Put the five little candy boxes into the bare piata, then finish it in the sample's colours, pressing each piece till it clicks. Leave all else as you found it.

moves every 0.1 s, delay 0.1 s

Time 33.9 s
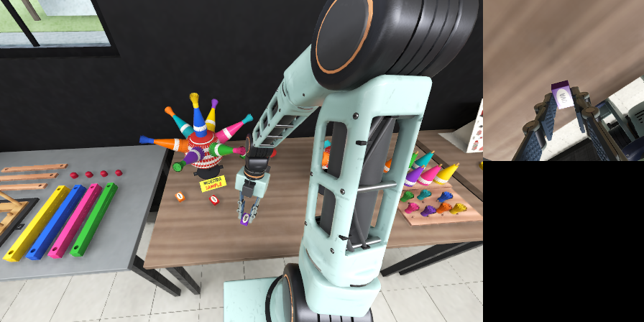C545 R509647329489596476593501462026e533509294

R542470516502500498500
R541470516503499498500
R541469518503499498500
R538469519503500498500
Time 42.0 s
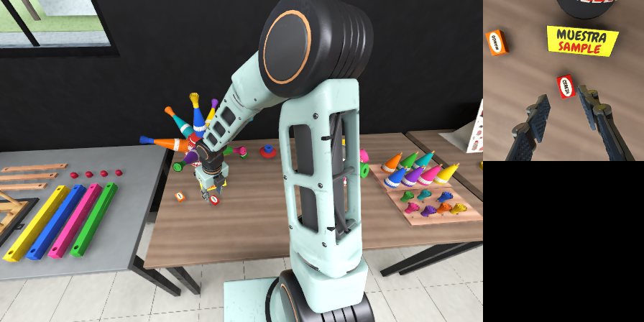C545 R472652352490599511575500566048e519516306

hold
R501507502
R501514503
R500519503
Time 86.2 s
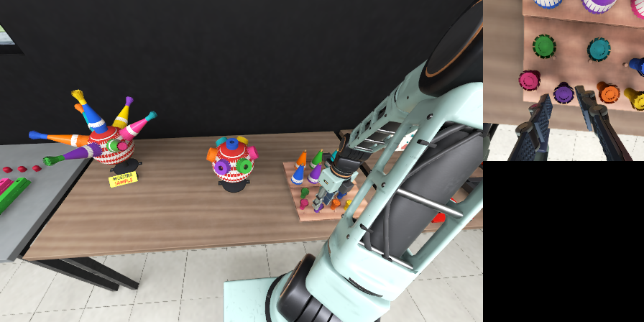C545 R577654341500600500591501542041e558513293

R500511500500500500476
R500507500
hold
hold
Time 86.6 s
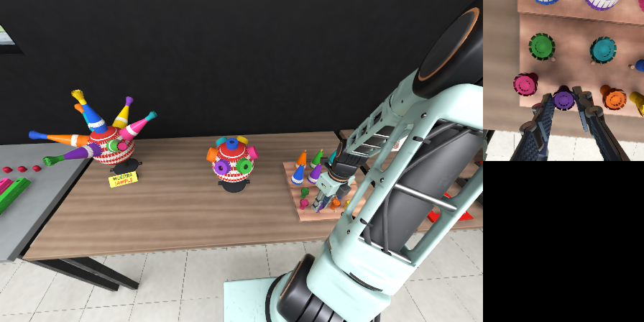C545 R577657341499600500591501542026e559514295

R500500500
hold
hold
hold
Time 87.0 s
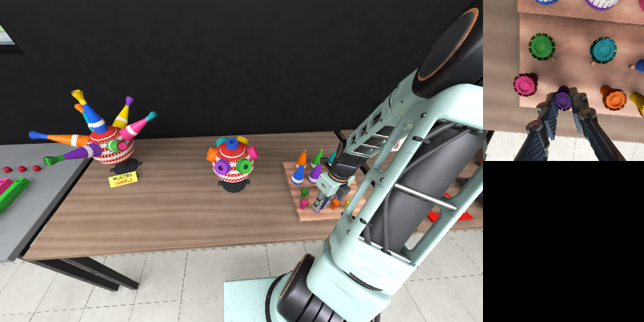C545 R577657341500600500591501542020e559514295

hold
R501489500500500500496
R503478502500501500500
R512471511500504500500
R522469521500507500500
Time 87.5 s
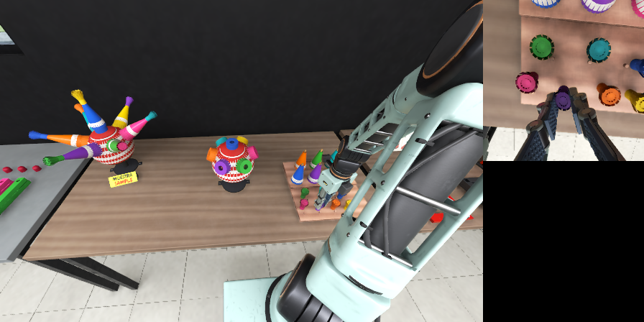C545 R578650342500600500591500541020e557512291

R530469528500508500500
R532471531500508500500
R533473531500508500500
R533473531500508500500
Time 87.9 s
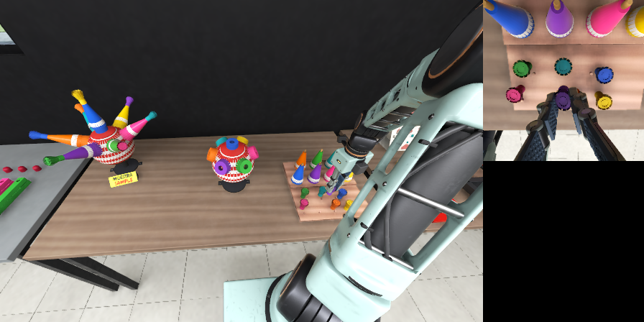C545 R591637354499600500596501529019e560514294

R533472531500507499500e515511511
R533473532501507499500
R534476532501506499500
R535480534501506500500
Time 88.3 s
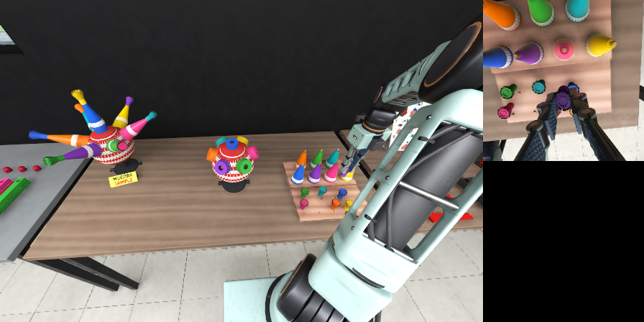C545 R606625368500600500598500518019e567520300

R535486535500506500500
R532493532500505499500
R523503523501503499500
R513510513501502499500
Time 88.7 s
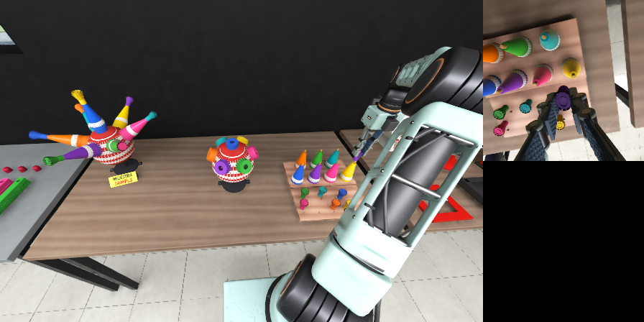C545 R620619381499600499599501511019e575532311

R506508506
hold
R500500500
hold
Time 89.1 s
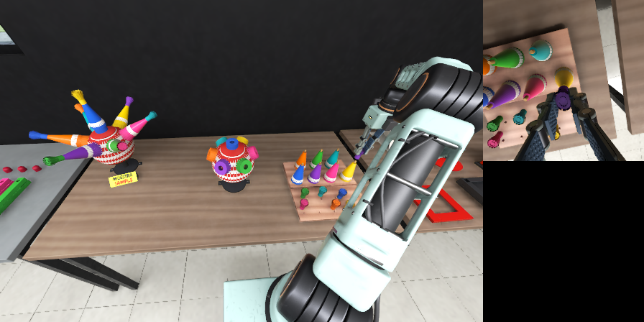C545 R622622384500600500600500509019e576534312

R500501500
R500505498
R500509496
R500510496
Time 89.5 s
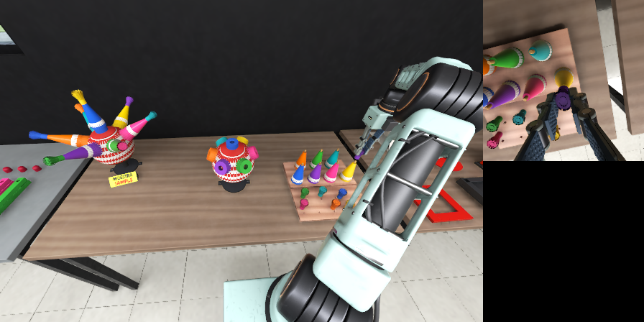C545 R622624383500600500600500509019e576534312

R500510499
R500510500
R500510500
R500510500
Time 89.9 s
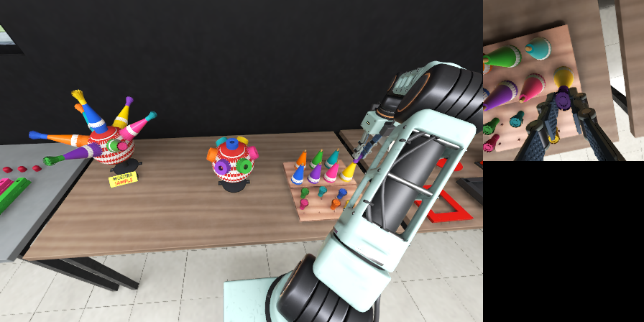C545 R622628383500600500600500509019e576535312

R500509500
R500510500
hold
hold
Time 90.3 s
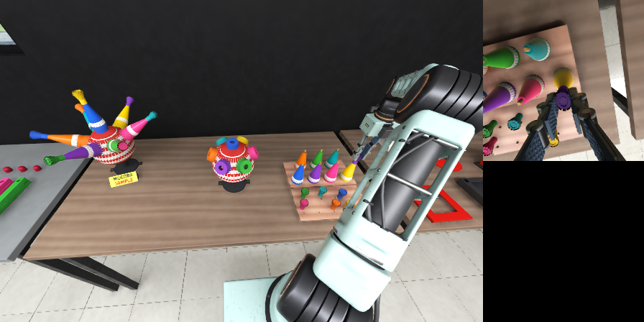C545 R623629383501600501600499509019e577535313

R499504499
R499501499499500501521
R499500499
R499500500
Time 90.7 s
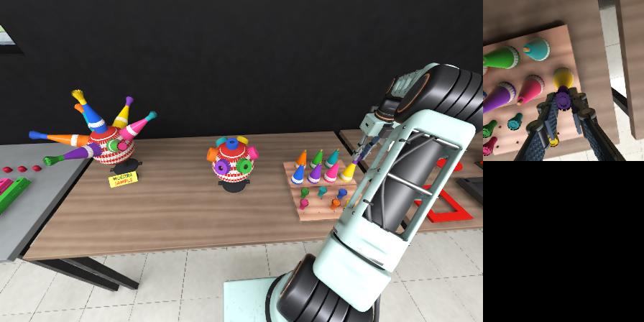C545 R622629382500600500600500509025e576535312

hold
hold
hold
R500498500
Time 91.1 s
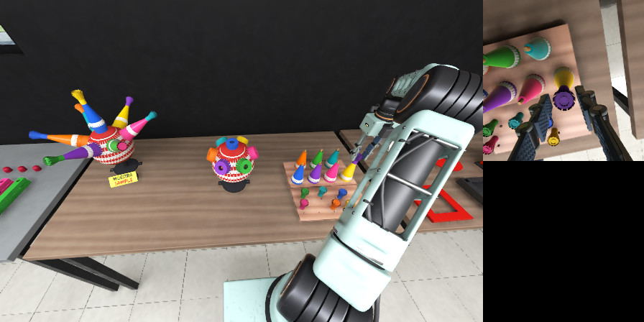C545 R622629383500600500600500509041e576535312

R500489500
R499480498
R494477487
R489482474
